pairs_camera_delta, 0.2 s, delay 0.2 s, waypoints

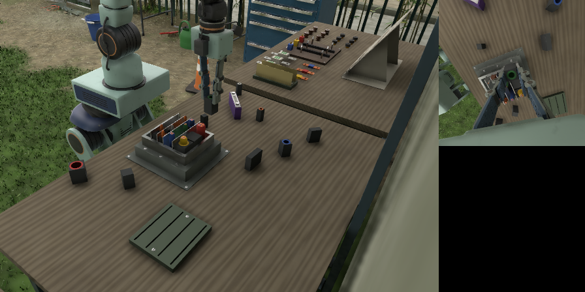R -24 -148 957, -3 80 60, 76 41 -50, 29. Base. Camera 660, 5 -80 -60

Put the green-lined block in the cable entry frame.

position x=-65 y=+21 z=-16 rotation rx=+0.2 ry=-4.9 rz=-2.9 grip=-28 | base forward=+0 left=+0 turn_left=+0.0
